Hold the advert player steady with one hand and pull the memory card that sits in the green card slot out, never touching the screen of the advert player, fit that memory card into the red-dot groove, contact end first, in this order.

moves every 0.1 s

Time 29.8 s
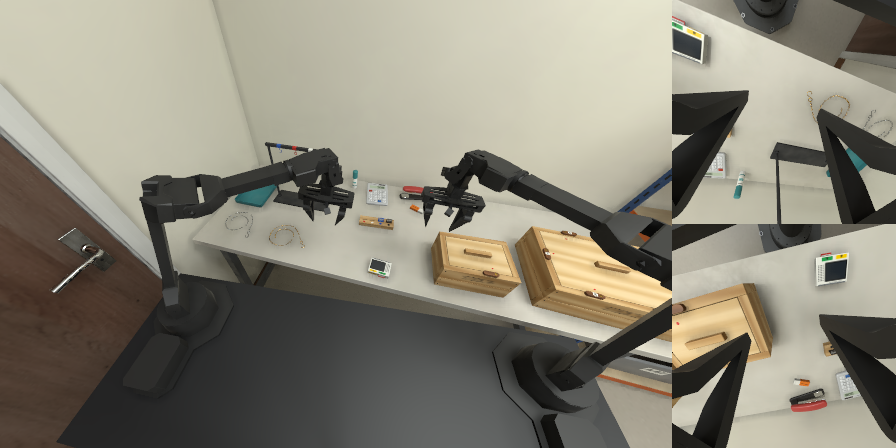C547 R574622361501600498401502516066 L492624367498600499401498517066

R499492501502500501500 L501491501501500498464
R497493500504498502500 L503491498503500497500
R495494497506494504500 L506492495505500496500
R489500495510487506500 L514497488510501494500
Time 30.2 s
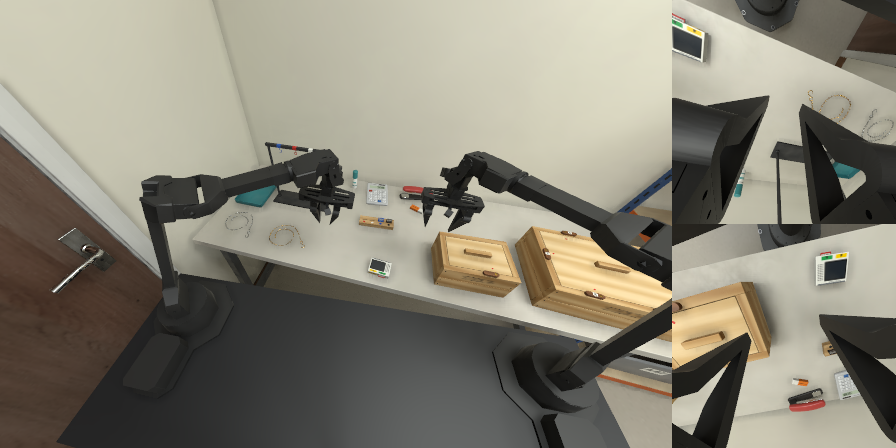C547 R574623362500600500401500514066 L492625367498600501401498516030

R482505491514480509500 L523504479514502493500
R476511490517474510500 L531511473518504492500
R473515491518472511500 L536520470519505493500
R473517492518471511500 L537523471520505493500
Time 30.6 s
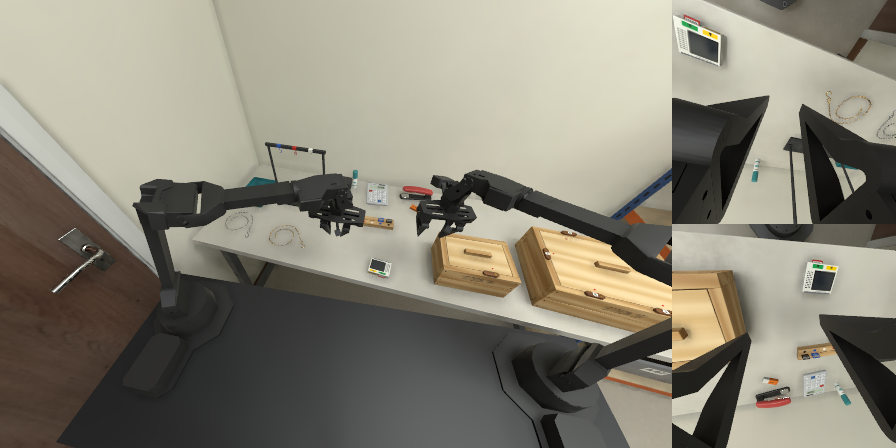C547 R567629359490599513401492486066 L502631359504598518402501519030

R473517493519471512500 L536524473520505494500
R474518493519471512500 L535526474520505494500
R474518493519471512500 L535526474520505494500
R475521493518471512500 L538524474520505493500
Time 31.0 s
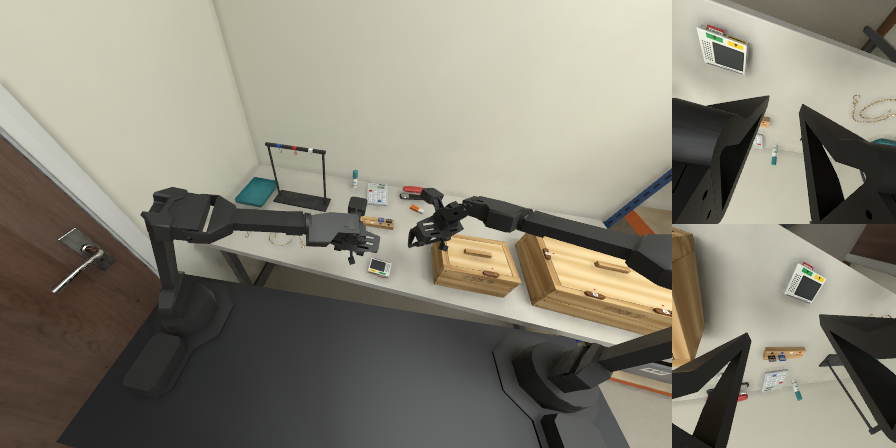C547 R560639357473593524413487452066 L512641351510592538403501523030

R476526494517472511500 L542521475520505492500
R477527495516473511500 L543520477520505491500
R478528497516474511500 L544520478520505491500
R480529497515474511500 L543521481520505491500
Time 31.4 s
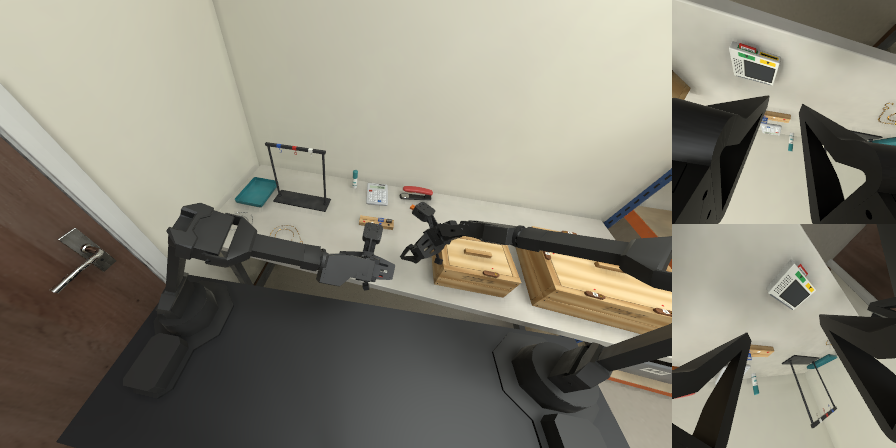C547 R552648355454585527437491423066 L524651343517581556404502527030

R482529499515475511500 L542523483520505492500
R487527501513479511500 L538523488519505493500
R490524503510484510500 L532521493516504493500
R493517504507489508500 L524515499512503494500
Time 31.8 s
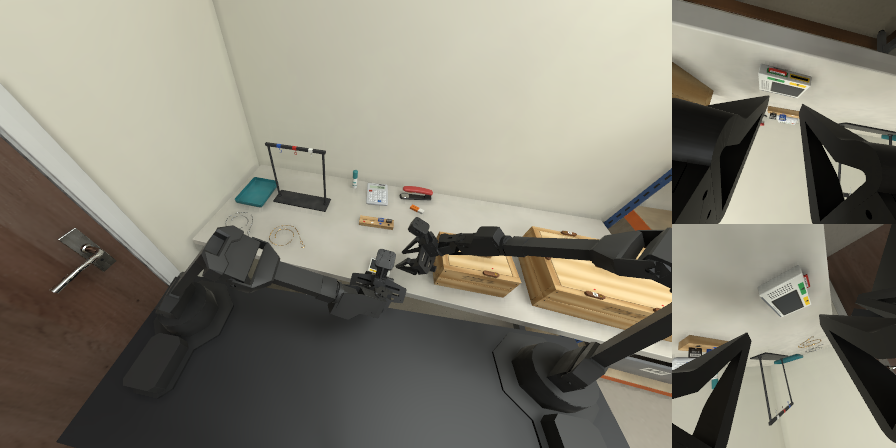C547 R548658354439575524463499407066 L534662339523569569405501531030

R495511504505493507500 L517507503509502494500
R497505503 L512499504
hold
hold
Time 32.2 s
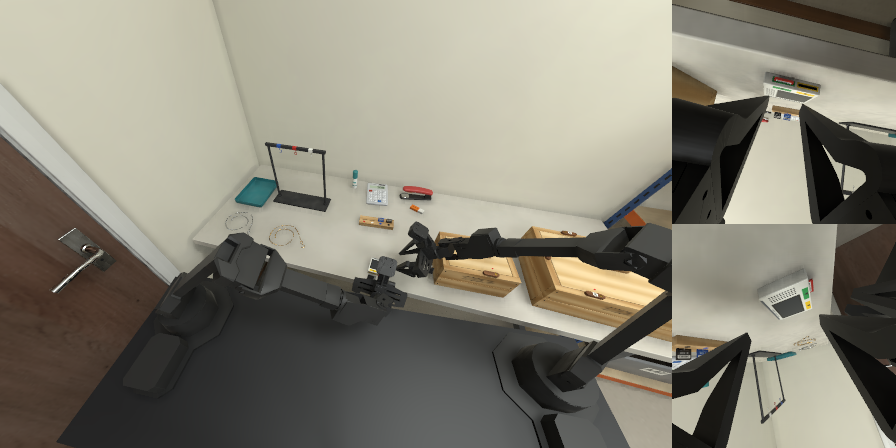C547 R546660354435572523467501405066 L535666341525564572405500532030

L507489500
hold
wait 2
R495500502502497500500 L506493503499500497500
R490504501503494500500 L507497506498499496500
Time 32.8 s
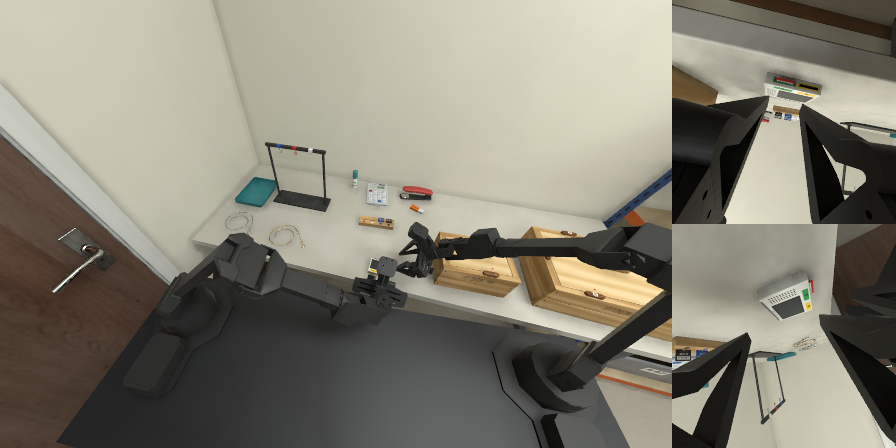C547 R546661354435572522468501405066 L536666341526564572406501533030

R485512501504491499500 L507503509496499496500
R482516501505490499500 L508507511494499496500
R483516501504491499500 L508506511494499496500
R487511502503493500500 L508502509
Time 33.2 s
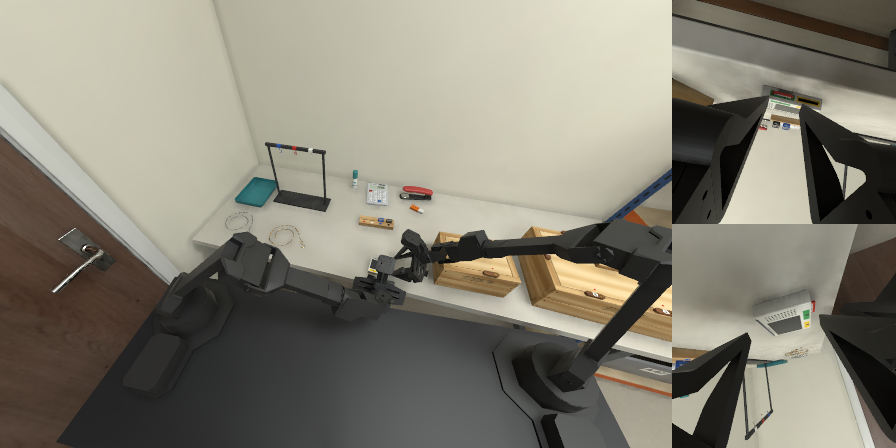C547 R543668353435574518478504403066 L536671343526568569405504532030

R490504503
hold
L507491501
hold
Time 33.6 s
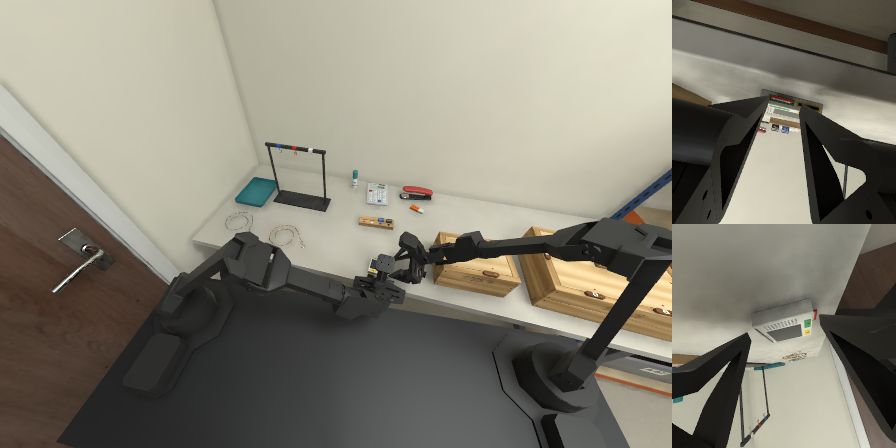C547 R543670353435574517480505402066 L537672344526568568405504532030

hold
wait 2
R494495502 L507490503
R494498502 L507491504
R494503502 L508492506500501497500
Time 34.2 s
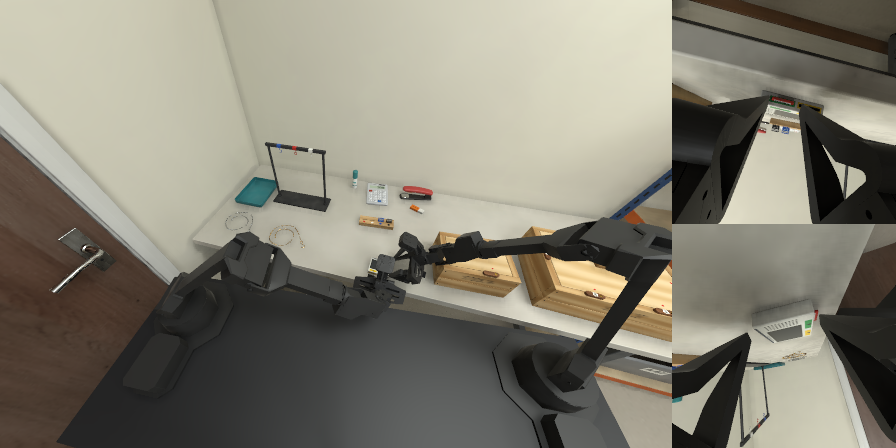C547 R543671353435574517480505402066 L537672344526569568405504532030

R495506502501500502500 L508493508
R495505502 L509494509
R495502503 L508494509
hold
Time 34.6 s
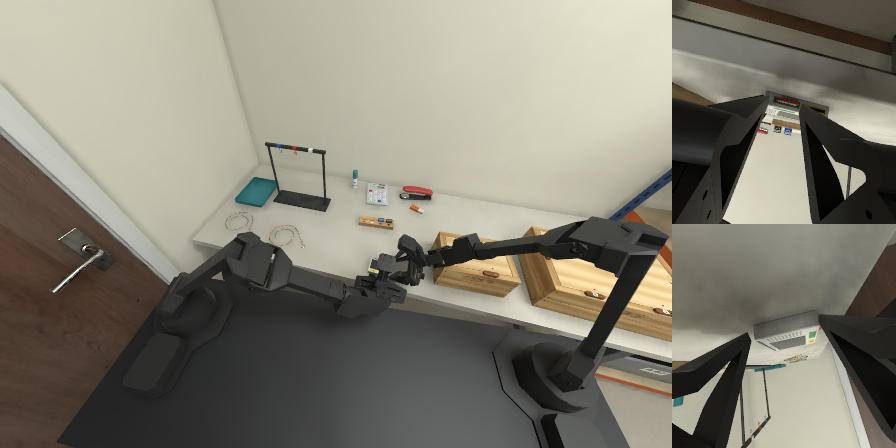C547 R542674354435574517479505402066 L538672344528569567406505533030

R495497502 L505494508
hold
hold
hold
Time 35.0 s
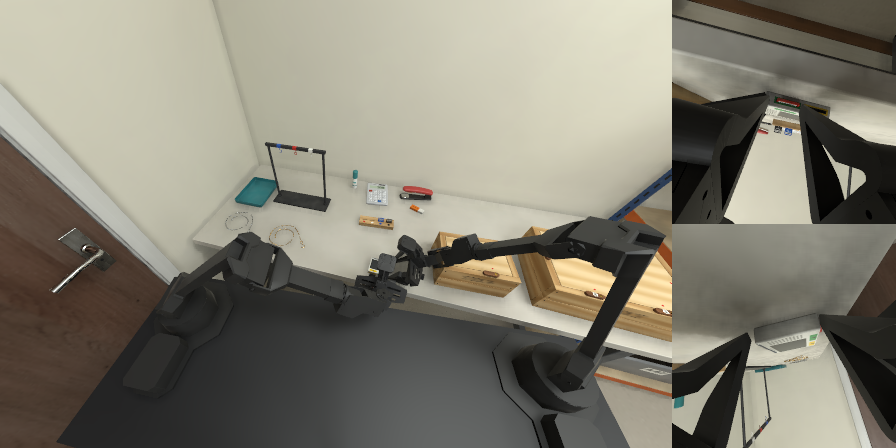C547 R542675354435574517479505402066 L538672345528569567406506533030

R495494502501499501482
hold
hold
hold
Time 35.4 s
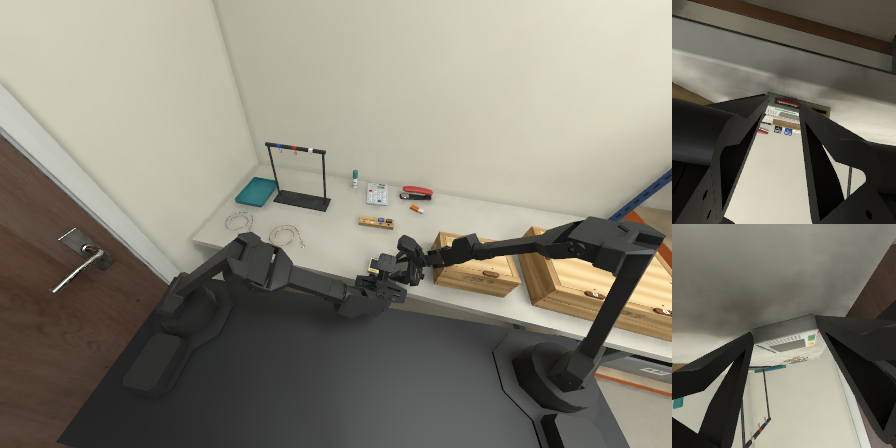C547 R542674354435574517479505402059 L538672345528569567406506533030

hold
R495494502501500502500
hold
hold
R496494502
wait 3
R496494502 L503488507500500498500
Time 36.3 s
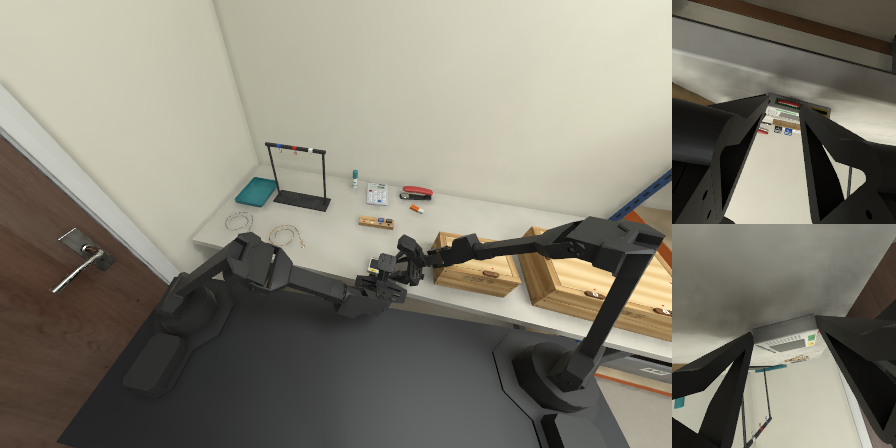C547 R542674354435574517479504402059 L539672345528569567406506533030

L502484508498500497500
L501485512497500497500
L500487515496500498500
L502492516497500499500
